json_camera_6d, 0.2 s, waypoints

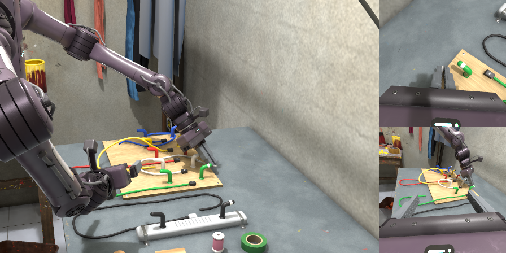R -183 106 1161, 11 -14 98, 97 -21 -14, 110. L 67 111 1479, 55 83 4, -58 42 -70, 5. Base. Camera 1466, 3 -92 -38
{"right": {"position": [-0.183, 0.106, 1.161], "rotation": [-0.230, -0.967, -0.114, 0.967, -0.213, -0.141], "gripper": 0.110}, "left": {"position": [0.067, 0.111, 1.479], "rotation": [0.600, -0.361, -0.714, -0.580, 0.419, -0.698], "gripper": 0.005}, "base": [0.000, 0.000, 0.000]}

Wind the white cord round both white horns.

{"right": {"position": [-0.183, 0.106, 1.161], "rotation": [-0.229, -0.967, -0.114, 0.967, -0.213, -0.141], "gripper": 0.110}, "left": {"position": [0.025, 0.111, 1.465], "rotation": [0.529, -0.286, -0.799, -0.694, 0.396, -0.601], "gripper": 0.000}, "base": [0.000, 0.000, 0.000]}
